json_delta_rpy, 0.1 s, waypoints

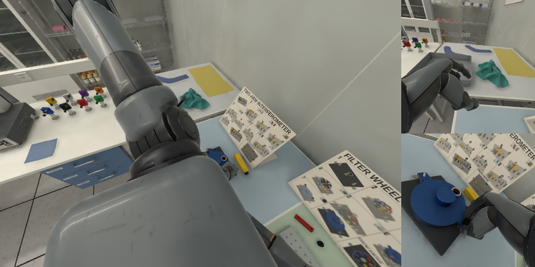R 308 255 59, -1 0 -100, 95 31 -1, 22, tips 18 26 124, 25 66 125, 6 65 125, -14 42 57. L 217 647 224, 61 22 -76, 34 -94 -1, 37, tips 17 -9 124, 27 -83 125, 6 -44 75, -13 -40 66. Base. Head 66 53. Camera 80 69 760, 25 55 -79, 91 -41 0

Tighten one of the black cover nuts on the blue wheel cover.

{"right": {"position": {"x": -1.0, "y": -2.1, "z": 0.2}, "rotation": {"roll": 0.2, "pitch": -0.1, "yaw": 35.3}, "grip": 0.27, "thumb": {"thumb_x": 0.0, "thumb_y": -2.0, "thumb_z": 0.0}, "index": {"index_x": -0.3, "index_y": 2.2, "index_z": -0.1}, "middle": {"middle_x": 0.0, "middle_y": 3.1, "middle_z": 0.0}, "ring": {"ring_x": 0.2, "ring_y": -2.1, "ring_z": 8.6}}, "left": {"position": {"x": 0.2, "y": -1.0, "z": 0.6}, "rotation": {"roll": 0.0, "pitch": 0.1, "yaw": -0.5}, "thumb": {"thumb_x": -0.1, "thumb_y": -0.1, "thumb_z": 0.0}, "index": {"index_x": 0.4, "index_y": -0.5, "index_z": 0.0}, "middle": {"middle_x": 0.0, "middle_y": 0.0, "middle_z": 0.1}, "ring": {"ring_x": -0.3, "ring_y": -0.6, "ring_z": -0.6}}, "head": {"pan": -0.5, "tilt": 0.0}}
